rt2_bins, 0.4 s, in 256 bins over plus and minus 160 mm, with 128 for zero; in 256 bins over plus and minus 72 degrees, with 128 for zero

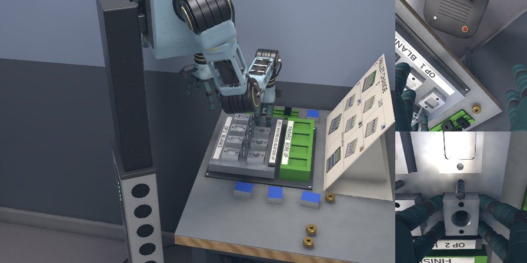R 351 33 18, 0 0 -100, 50 86 0, 34, tips 19 -25 130, 19 25 131, -19 25 131, -19 -25 131. L 162 100 103, 0 0 -100, -33 94 0, 112, tips 19 66 131, 19 -66 131, -19 -66 131, -19 66 131. Base. Camera -257 -1297 922, 23 81 -55, 96 -29 -3

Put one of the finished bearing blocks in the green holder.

0 132 125 141 128 128 128 214 128 127 129 128 128 129 128 129 129 128 127 130 128 128 128 128 128 128 0 128 128 128 128 128 128 128 128 128 128 128 128 128 128 128
